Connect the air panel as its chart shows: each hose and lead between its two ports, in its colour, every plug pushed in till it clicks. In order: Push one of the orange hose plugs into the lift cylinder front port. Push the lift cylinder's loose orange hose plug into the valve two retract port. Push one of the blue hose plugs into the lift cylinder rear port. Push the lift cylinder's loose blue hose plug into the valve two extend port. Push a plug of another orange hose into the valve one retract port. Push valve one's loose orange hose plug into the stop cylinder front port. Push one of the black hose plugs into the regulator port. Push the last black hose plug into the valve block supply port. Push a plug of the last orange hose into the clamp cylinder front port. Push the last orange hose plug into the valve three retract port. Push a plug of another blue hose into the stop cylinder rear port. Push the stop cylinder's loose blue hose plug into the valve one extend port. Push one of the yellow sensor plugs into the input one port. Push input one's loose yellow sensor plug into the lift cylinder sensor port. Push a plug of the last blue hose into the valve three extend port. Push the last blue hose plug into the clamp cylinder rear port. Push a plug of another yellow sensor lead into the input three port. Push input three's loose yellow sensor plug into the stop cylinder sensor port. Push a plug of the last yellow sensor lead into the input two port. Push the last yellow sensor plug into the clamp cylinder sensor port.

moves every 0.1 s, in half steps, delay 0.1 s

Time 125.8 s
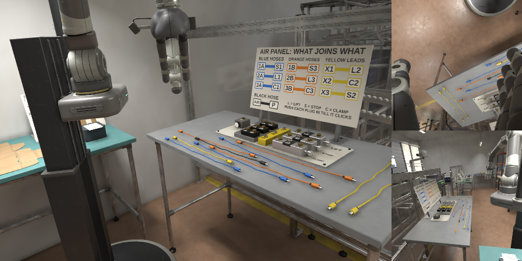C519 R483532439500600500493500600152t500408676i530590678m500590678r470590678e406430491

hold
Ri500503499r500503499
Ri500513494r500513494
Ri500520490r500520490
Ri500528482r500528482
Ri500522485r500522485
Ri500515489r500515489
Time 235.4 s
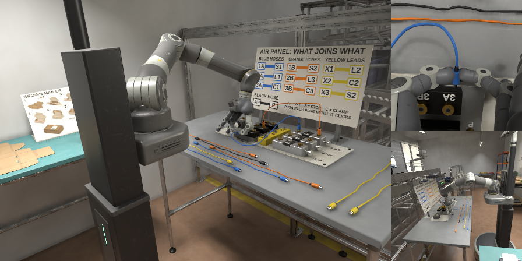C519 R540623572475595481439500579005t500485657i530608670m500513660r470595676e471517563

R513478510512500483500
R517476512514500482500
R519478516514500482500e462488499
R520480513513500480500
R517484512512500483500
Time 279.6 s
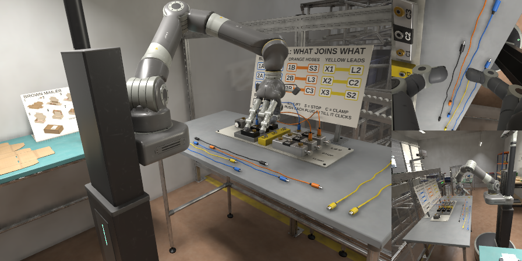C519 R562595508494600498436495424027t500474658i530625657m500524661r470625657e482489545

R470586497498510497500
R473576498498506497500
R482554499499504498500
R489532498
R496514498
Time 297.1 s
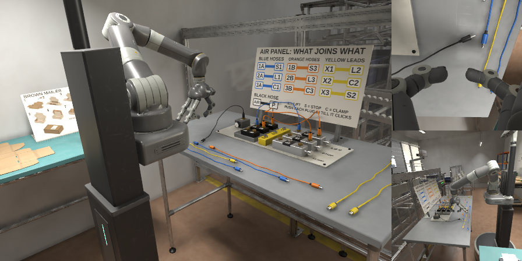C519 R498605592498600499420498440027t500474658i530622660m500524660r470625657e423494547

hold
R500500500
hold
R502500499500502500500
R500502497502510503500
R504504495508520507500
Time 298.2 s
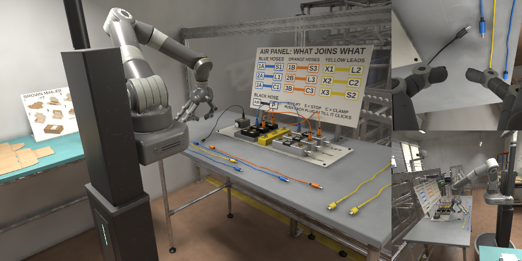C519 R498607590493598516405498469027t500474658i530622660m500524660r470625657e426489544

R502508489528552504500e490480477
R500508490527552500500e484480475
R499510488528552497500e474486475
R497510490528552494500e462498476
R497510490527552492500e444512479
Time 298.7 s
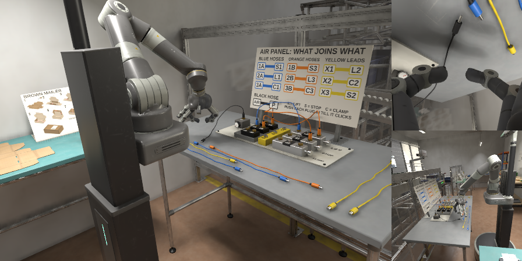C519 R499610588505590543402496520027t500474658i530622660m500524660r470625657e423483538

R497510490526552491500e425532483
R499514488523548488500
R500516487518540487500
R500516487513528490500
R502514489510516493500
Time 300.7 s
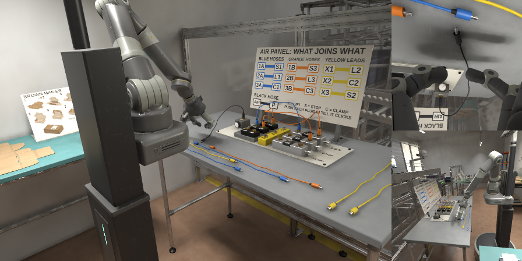C519 R499614583529589536426497567027t500474658i530622660m500524660r470625657e428473529

R497498500492500509500e558476487
R502496503492500506500e549482489
R504496505492498506500e526492495
R502496506493498508500
R500498500493500508500
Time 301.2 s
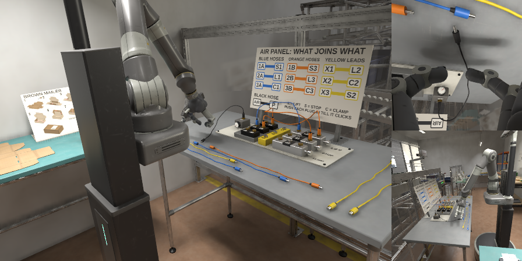C519 R500612585523592531426496567027t500474658i530622660m500524660r470625657e441468526

R500496500489500508500
R502490503479500516500e478524527
R502488506471500522500e500526533
R506484505471500522500e516524535
R505480506474500522500
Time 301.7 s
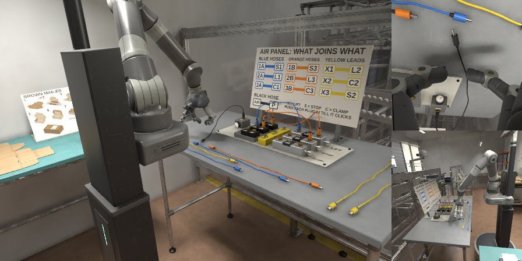C519 R499610585511598516426497567027t500474658i530622660m500524660r470625657e437472531

R502480506480500517500
R502484506489500508500
R501488504495500504500
R500494500
hold
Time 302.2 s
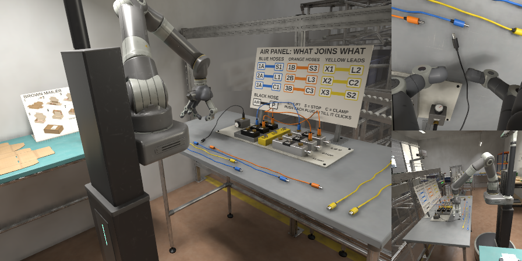C519 R500606586499600501426499567027t500474658i530622660m500524660r470625657e440476536

hold
R499516498500494500500t500498500m500501500
R498534497500488500500
R496554495500482500500
R495566494501476502500m500501500
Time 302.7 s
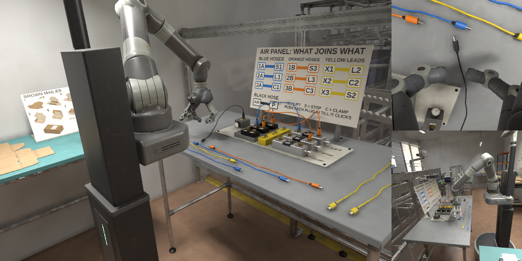C519 R500611586499600500422499563029t500473657i530622660m500525660r470625657e441477538

R497572492501476502500
R497570492502478499500
R496562495502486499500
R498552497503494500500
R502536499
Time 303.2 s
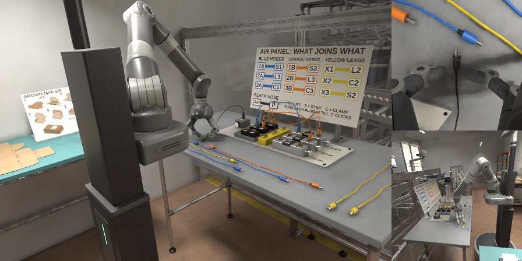C519 R498630585499600500412499547030t500472658i530622660m500525660r470625657e445485547

R500520500500500500500
R498508501
R499502498
hold
Rt500505500i500503497m500495500
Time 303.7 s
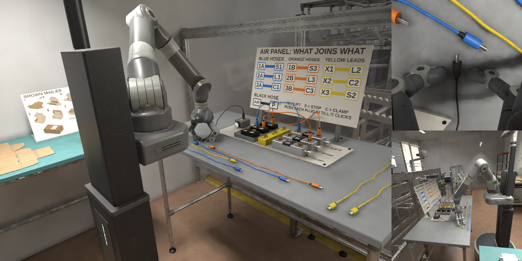C519 R499634584499600501412498547030t500472657i530622660m500525660r470625657e447488549

hold
Rm500495500
Rt500503500m500495500
Rt500503500m500495500
Rm500495500
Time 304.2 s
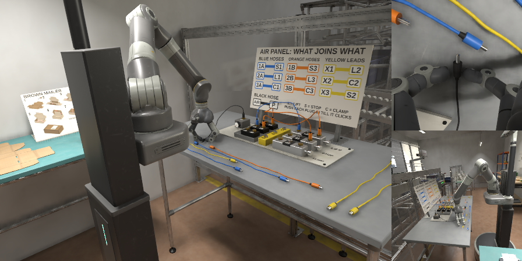C519 R499634584499600501412498547019t500477658i530621660m500519660r470625657e447488549

Rt500504500m500495500
Rt500504500m500495500
Rt500504500m500498500
Rt500504500m500501500
Rt500506497i500502498m500489494r500498501
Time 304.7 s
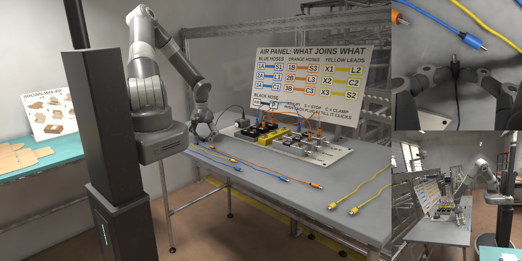C519 R499633584499600501412498547010t500481658i530621660m500514660r470625657e447488549

Rt500512492i500499501m500478486r500495504
Rt500517489i500495504m500470479r500493506
R500500500t500517489i500493506m500471480r500492506
Rt500517490i500491506r500492506
Ri500491506r500492506
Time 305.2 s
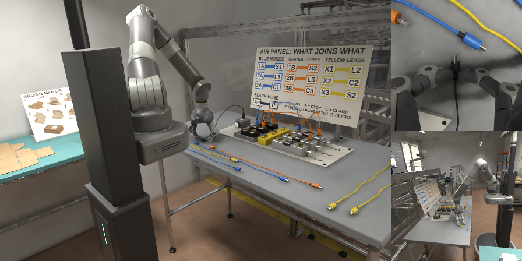C519 R498634584498600501412498547005t500483657i530618663m500511659r470617663e447488549

Ri500492505r500492505
Rt500518489m500471480r500492505
Ri500495504r500492505
Rr500492505
hold
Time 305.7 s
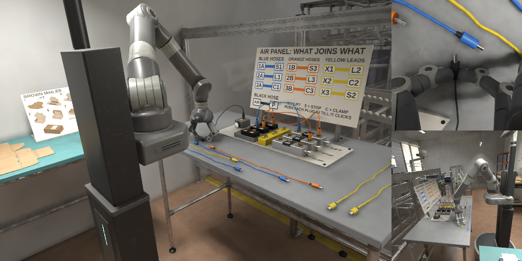C519 R498633585497600501412497547005t500483657i530612667m500511660r470611667e448488549

hold
hold
R504486499499500498500
R504466502500496497500
R507440512502486496500r500492505
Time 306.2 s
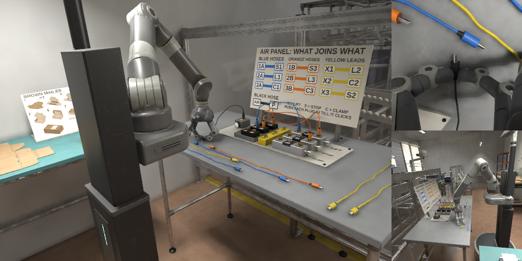C519 R499631585497600502412496547005t500483657i530609670m500511660r470606670e448487548

R513424520506476495500r500492504
R525424534509468496500r500492504
R538434544511462494500
R549458559512458496500r500496502
R556482568512458496500
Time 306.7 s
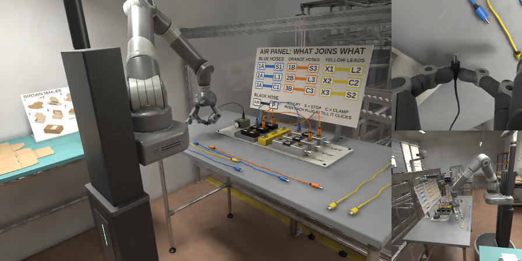C519 R505613594499600509402498520005t500483657i530608670m500511660r470597675e448478540

R562498573513458498500
R563502575514458499500
R566504575516458501500
R565504577514458502500
R565504577514460502500
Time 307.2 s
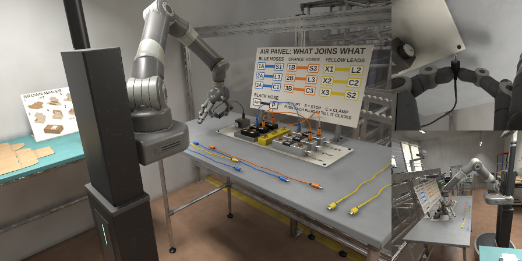C519 R522612614494598520402499478005t500483657i530608670m500511660r470595676e465485546

R565506577515460504500
R564508572515460506500
R561510569515462506500
R549524549511472504500
R532536526507484502500
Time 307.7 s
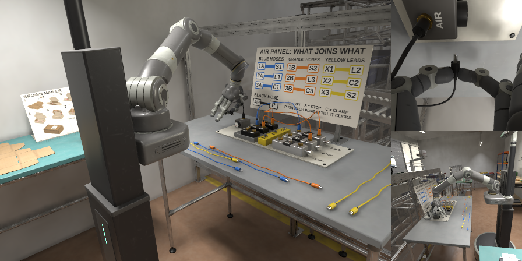C519 R539614634481595526417499443005t500483657i530608670m500511660r470595676e488503553

R517544510506492501500
R510542497
R508530491
R506514491
R504502492499502498500
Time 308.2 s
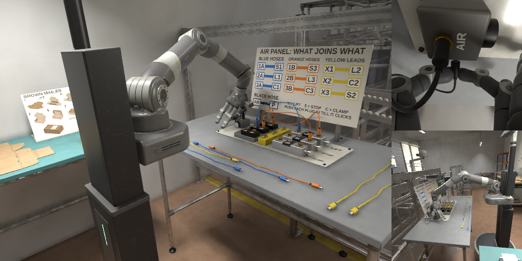C519 R543624635479594527421500439005t500483657i530608670m500511660r470595676e495514554

R504496492495502496500
R507490490490500493500
R512484486487500490500
R514478482485502486500
R517476480482502486500t500519488m500470478
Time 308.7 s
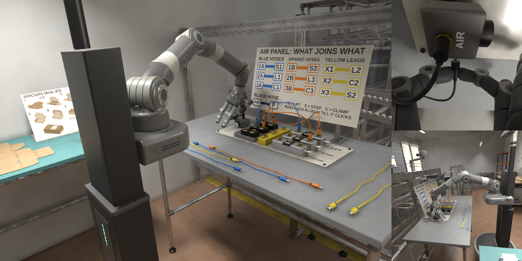C519 R544622634485597520421500439005t500483658i530608670m500511660r470595676e493513556

R519478478482500486500
R517484480482500486500
R516488481482502486500
R512490483483500488500
R509492488488500491500
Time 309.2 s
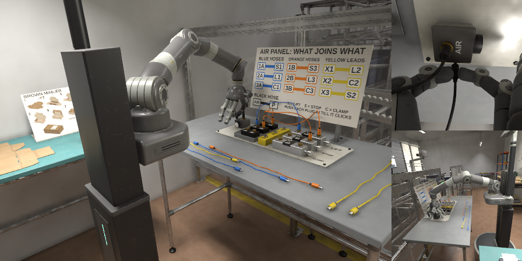C519 R548618629496600505420500439006t500483658i530608670m500512661r470595676e487514558

R505492494492500493500
R505478494
R504458492497502500500
R506430488501506502500
R506408488504510505500
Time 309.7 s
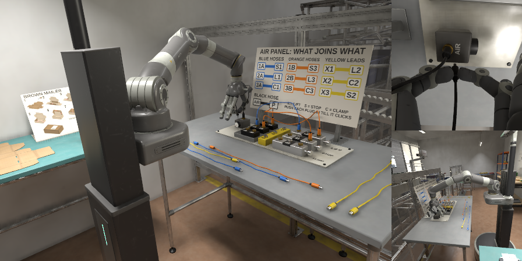C519 R549611627500600500420500440006t500483658i530608670m500512661r470595676e485513558

R505398484504512505500
R509396478504512505500e508442464
R509398476505512506500
R513404470505514506500
R520426453506514505500
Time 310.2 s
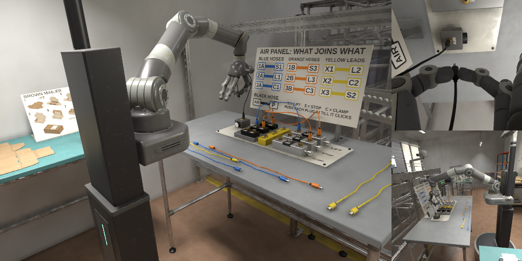C519 R551583622496600506414499450006t500483658i530608670m500512661r470595676e486497550

R527454435506514505500
R533482420505514506500
R535506414505514506500
R530536430506514505500
R518562454505512504500
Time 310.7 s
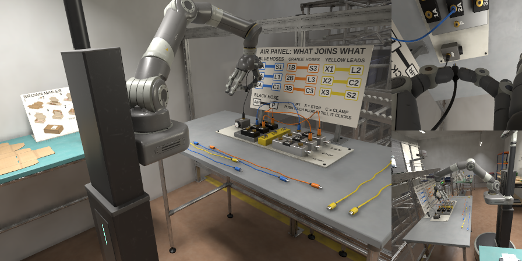C519 R559577603492599513408498462006t500483658i530608670m500512661r470595676e486484539

R509586476505512504500
R505600486504510502500
R503604490503506500500
R502598493
R502584493500502500500
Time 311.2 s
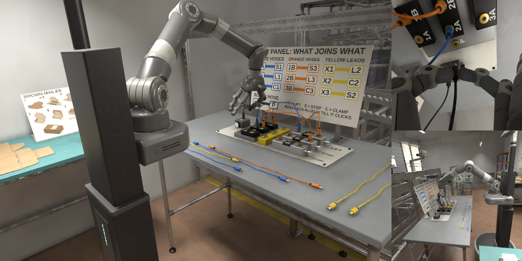C519 R561602597491598518405497470006t500483658i530608670m500512661r470595676e490489541

R502566496
R500544497
R499524498
R500510500
hold
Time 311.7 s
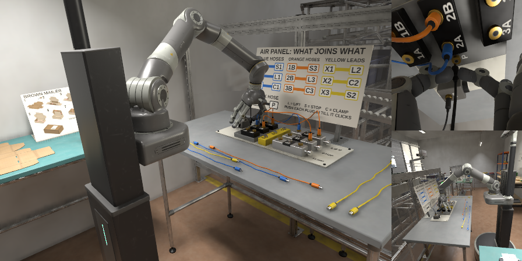C519 R561616596491598517405496470006t500483658i530608670m500512661r470595676e493496545

hold
hold
hold
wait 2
R498504501500500503500
R497508500499498506500
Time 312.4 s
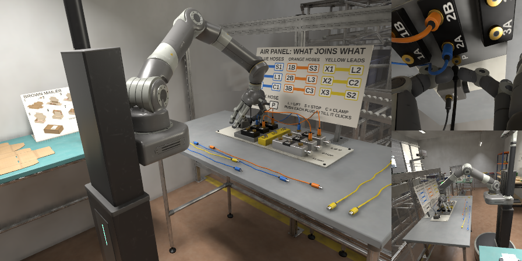C519 R561616596491598517405496470006t500483658i530608670m500512661r470595676e493496545

R499510498
R500512500
R500512500
R500512500
hold
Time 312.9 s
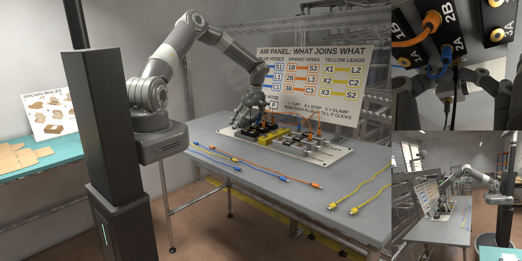C519 R561618596489598517405494469006t500483658i530608670m500512661r470595676e495498546

R500512500
hold
hold
R500504500498502501500
R500496500
R500494500500502503500
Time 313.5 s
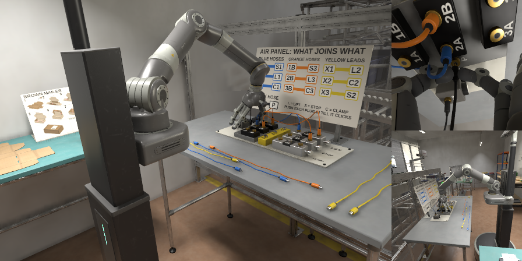C519 R561618596488598517405494470006t500483658i530608670m500512661r470595676e495498546

R497496500
R499504498
R498510501
R500512500
R500512500
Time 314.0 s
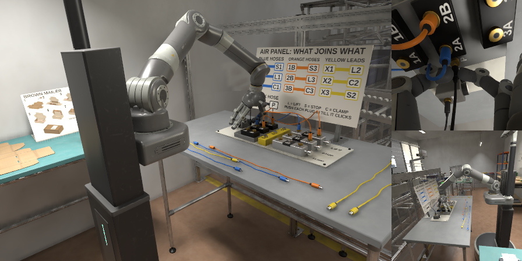C519 R561618596488598517405493471006t500483658i530608670m500512661r470595676e495498546

hold
R498508501
hold
hold
hold
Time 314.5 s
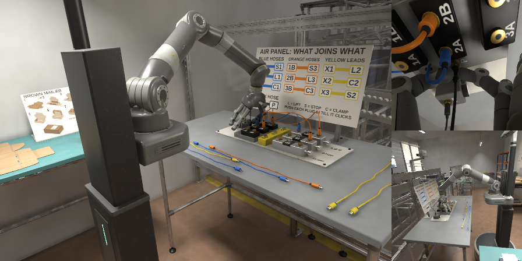C519 R561619596488598517405493471005t500483658i530608670m500511661r470595676e495498546

hold
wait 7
R500510500t500520487m500469477
R500518500
R499522498
R499528498
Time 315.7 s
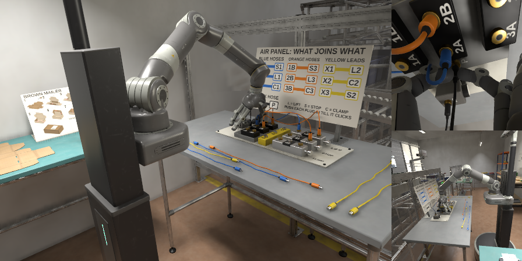C519 R561620596488598518405493471005t500483658i530608670m500511661r470595676e496499546

R499530498
R499530498
hold
R500522500
R500514500
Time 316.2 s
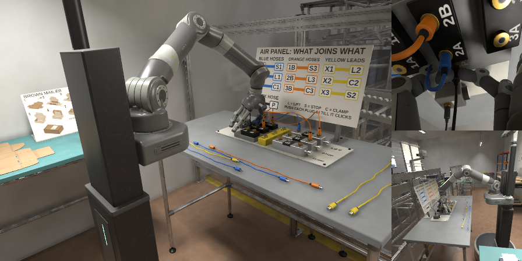C519 R561621596488598518405494470005t500483657i530608670m500512661r470595676e496500547

R500504500
R502502499
hold
R500502500
hold
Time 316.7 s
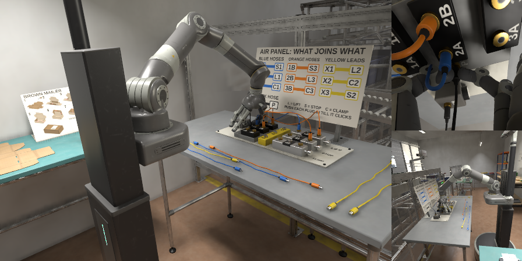C519 R561621596488598517405493470005t500483658i530608670m500512662r470595676e496500547

hold
Rt500514491i500504497m500476483r500508496
R500500500t500504497i500509493m500493493r500519489
Rt500497500i500509493m500505498r500522486
R500498500497500500500t500496500i500517486m500508498r500519487
R498492504490500493500t500495500m500508499r500513491
R497488510482500486500t500495500m500505500r500508494
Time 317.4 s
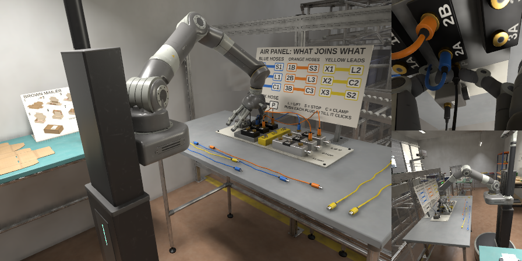C519 R561621596488598516405493470009t500482657i530614666m500515660r470616664e495500547

R496484511478498484500t500498500i500505496m500501500r500505496
R496486508478498484500i500504496
R501490504486500491500t500501500i500502498
hold
R502500499
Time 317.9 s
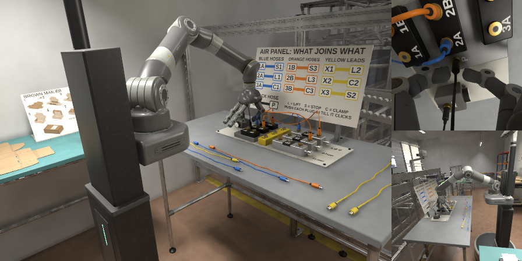C519 R560618598500600500405500470017t500478657i530625657m500519660r470625657e486502553

hold
hold
hold
R500500500
R498502501502500499500t500504500m500496500
hold
